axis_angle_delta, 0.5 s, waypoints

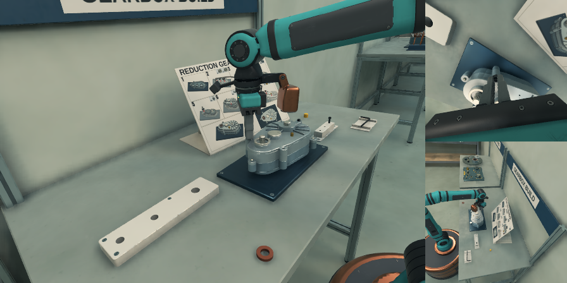R 537 105 101, 0 -1 -100, 67 -75 0, 8. Camera 181 633 382, 62 -66 -42, -75 -65 -8

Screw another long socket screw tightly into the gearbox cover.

position: 0.0 0.0 0.0; rotation: -0.33 0.89 0.31 0.1; gripper: 2.0
